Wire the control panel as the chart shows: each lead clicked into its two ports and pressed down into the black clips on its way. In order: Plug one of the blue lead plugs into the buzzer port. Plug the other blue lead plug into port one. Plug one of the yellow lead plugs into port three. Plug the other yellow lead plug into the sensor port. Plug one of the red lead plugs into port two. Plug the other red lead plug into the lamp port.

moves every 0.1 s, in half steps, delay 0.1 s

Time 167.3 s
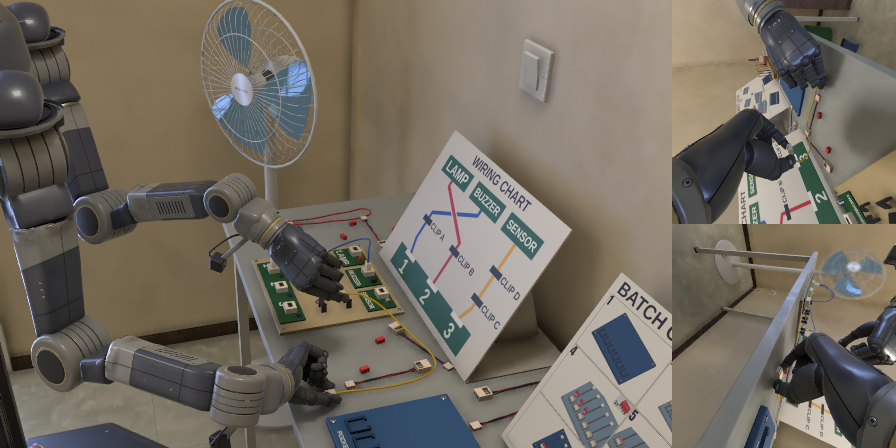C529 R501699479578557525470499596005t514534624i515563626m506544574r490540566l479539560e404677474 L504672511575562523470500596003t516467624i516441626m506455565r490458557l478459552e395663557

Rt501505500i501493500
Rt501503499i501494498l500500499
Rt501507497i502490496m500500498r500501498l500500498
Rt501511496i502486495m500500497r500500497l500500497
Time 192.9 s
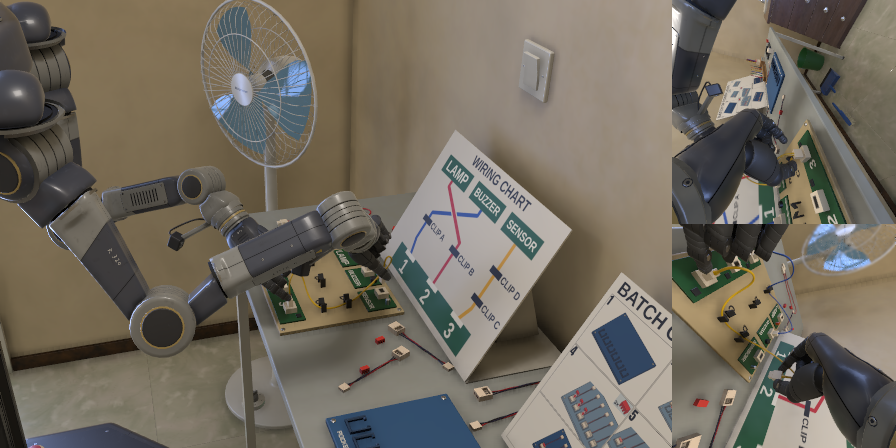C529 R522676534557580517471500596003t514533625i516559626m506544565r490542558l479541552e439662474 L476684533555582512469506595017t515476624i515430626m506457572r490460562l479461558e377675573

R495518551503500490500 L463428534513504508500m500499502r500500502l500500502
R495522557504500488500 L469428562507502495500r500500502
R497532546503500490500 L489444584r500500502e511498500
R500536530502500493500t501509498 L512462593501500496500r500500502
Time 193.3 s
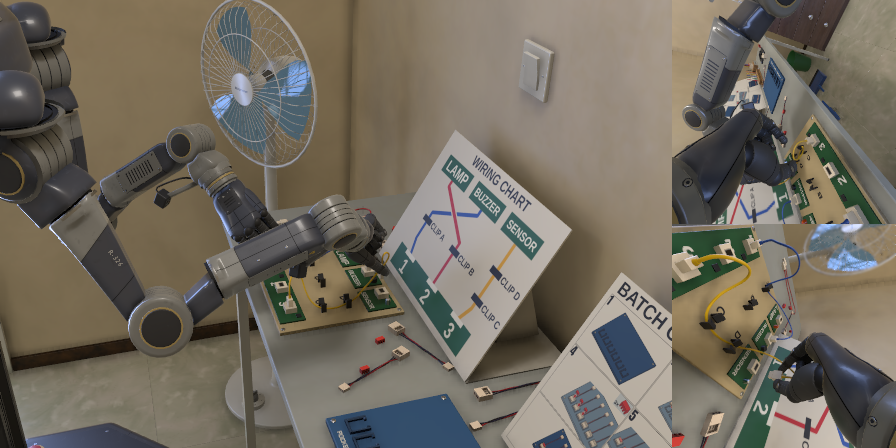C529 R522682545562576519471500596003t514533625i516559626m506544565r490542558l479541552e436665479 L471670545555582517471500596017t515476624i515430626m506456574r490460565l478461560e380674571

R503536514 L532478591
R502528506 L541490587
R500516500 L540496577
L535496568
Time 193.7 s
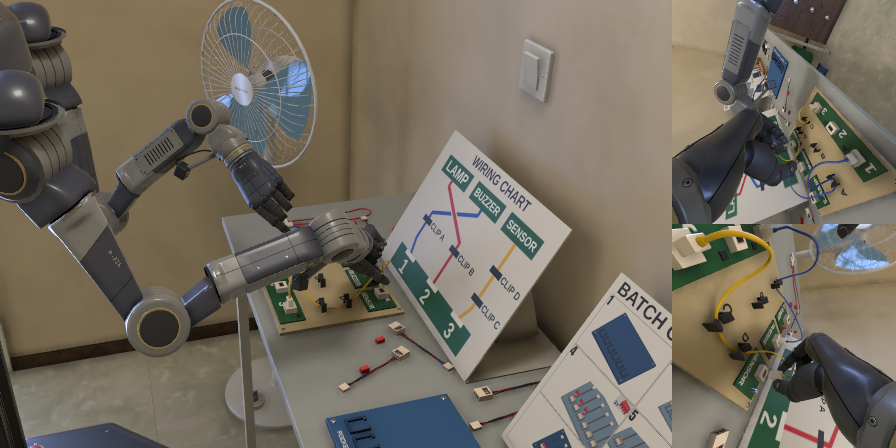C529 R523688547563575520471500596003t514534625i516559626m506544565r490542558l479541552e435666480 L479667563556582516471500596017t515476624i515430626m506456574r490460566l478461560e389672572

L529496558
L522498545
L511498526
L503498509
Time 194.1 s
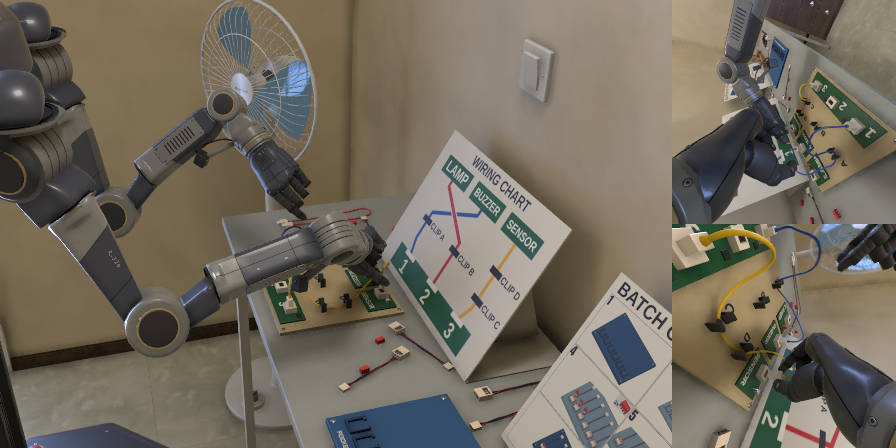C529 R523688546563575520471500596003t514534625i516559626m506544565r490542558l479541552e435666480 L484666573555582516471500596017t515476624i515430626m506456574r490460566l478461560e395670574

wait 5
L497500499
hold
hold
hold
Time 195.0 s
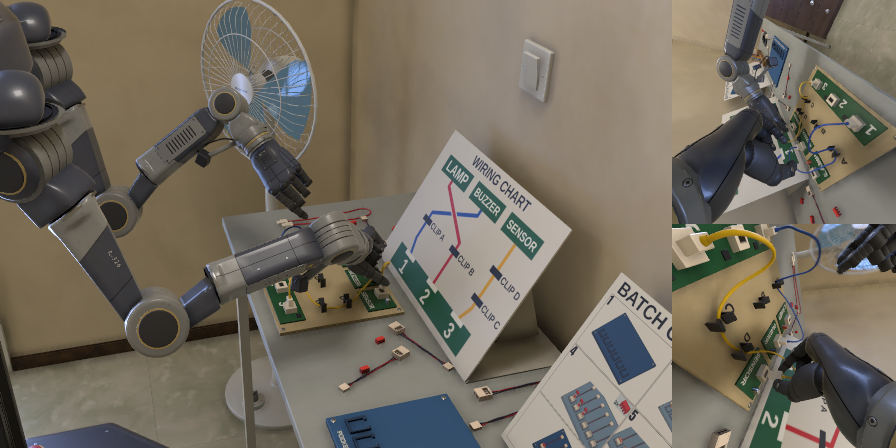C529 R523688546563575520471500596003t514534625i516559626m506544565r490542558l479541552e435666480 L484666573556581517471500596017t515476624i515430626m506456574r490460566l478461560e394670574

R498500501504504501500
R498500501507506502500
R497502499507506502500
R499504498507504502500
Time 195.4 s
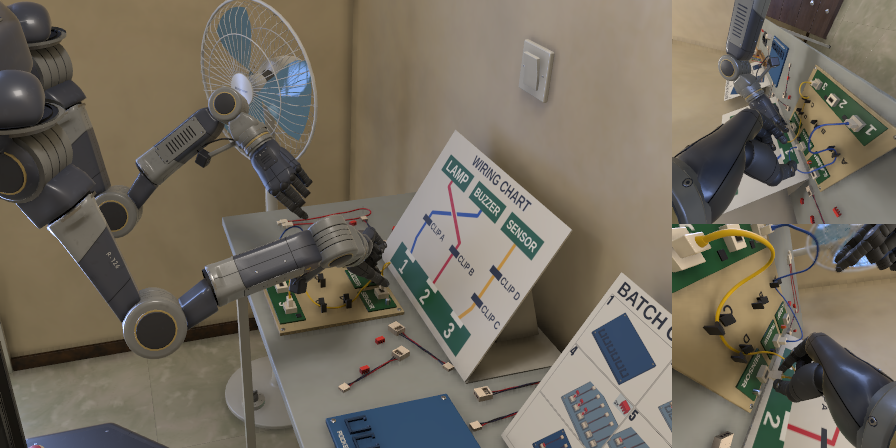C529 R523688546563575520474496596003t514534625i516559626m506544565r490542558l479541552e433667480 L484666573556581517471500596017t515476624i515430626m506456574r490460566l478461560e394670574

R498506501
R498506501
hold
R496502501
